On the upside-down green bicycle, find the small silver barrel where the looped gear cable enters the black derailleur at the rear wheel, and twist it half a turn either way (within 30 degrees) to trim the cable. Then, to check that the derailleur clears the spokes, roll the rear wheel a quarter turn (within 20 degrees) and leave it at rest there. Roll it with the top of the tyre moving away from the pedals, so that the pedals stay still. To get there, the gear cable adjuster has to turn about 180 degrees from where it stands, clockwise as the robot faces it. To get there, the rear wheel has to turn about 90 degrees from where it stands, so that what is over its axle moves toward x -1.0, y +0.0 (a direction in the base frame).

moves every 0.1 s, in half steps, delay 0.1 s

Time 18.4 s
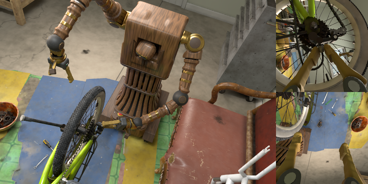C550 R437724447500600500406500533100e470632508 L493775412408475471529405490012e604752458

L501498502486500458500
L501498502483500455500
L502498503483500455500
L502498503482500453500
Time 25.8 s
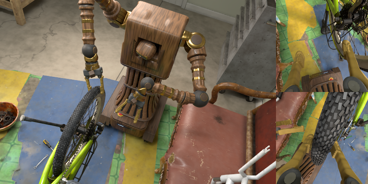C550 R483734435522584450404527504044e463631516 L523759418458578454410470531099e621725439

R510600576480486520500
R507606568481488522500
R504610558481488522500
R500614550480490523500
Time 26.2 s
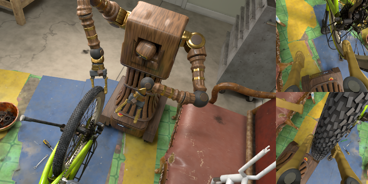C550 R487750447515579440401515495044e457639510 L523759418458578454410470531099e621725439

R496616538481492525500
R493618530483494523500e492648413
R490612520484494522500
R488606514486494521500
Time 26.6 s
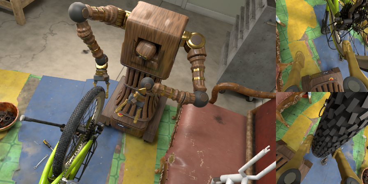C550 R487768453507571430400500490045e455659494 L523759418458578454410470531099e621725439

R488590507482494516500
R488572504478492511500
R489546506485492507500
R490524507492492503500
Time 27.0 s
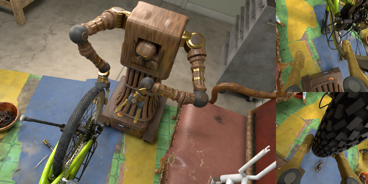C550 R486784453499560420401488492045e455686485 L523759417458578454410470531099e620726439

hold
hold
R493504510
hold
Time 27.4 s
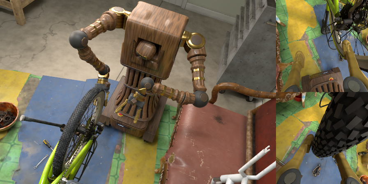C550 R486786453500557418401487491045e455688485 L523759417458578454410470531099e620726439

R493504510504494499510
hold
R494502509504494499523
hold
